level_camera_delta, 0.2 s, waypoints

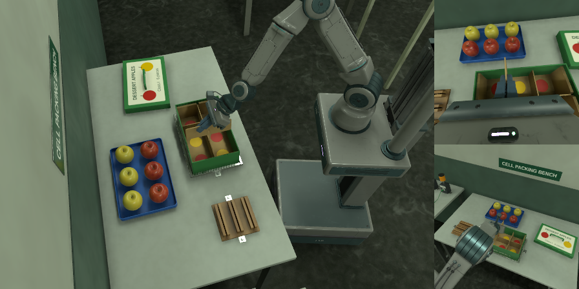R -61 1053 774, -69 70 -19, -27 -1 96, 2. Base. Camera 1205, 0 83 55, 100 0 0

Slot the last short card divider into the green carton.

R499506500500500500498
